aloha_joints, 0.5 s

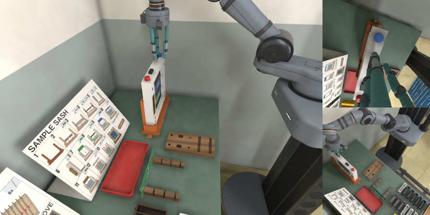R joints 31 -12 44 52 -31 101 -17, 628 -232 1093, -1 0 -100, -56 -83 0, 37. Torso joints 821. Base. Camera 478 600 1468, 14 -76 -64, -99 -15 -3
[0.547, -0.212, 0.774, 0.910, -0.544, 1.764, -0.291, 0.29, 0.821, 0.000, 0.000, 0.000]

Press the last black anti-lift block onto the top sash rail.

[0.553, -0.219, 0.776, 0.932, -0.529, 1.729, -0.274, 0.22, 0.821, 0.000, 0.000, 0.000]
